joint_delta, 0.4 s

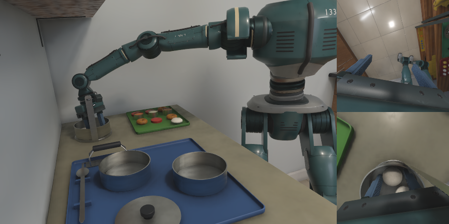R joints 49 89 -103 32 147 -74 -145, 163 -761 29, 6 20 -98, 96 -29 0, 57. L joints 98 78 -83 113 -83 102 -144, 380 373 241, 0 0 -100, 0 -100 0, 110. Torso joints 394. Base. Camera 1015 -265 388, -93 -21 -30, -20 98 -7

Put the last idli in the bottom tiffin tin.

R529535538538433486529500 L500501500500500500500500 B500500500
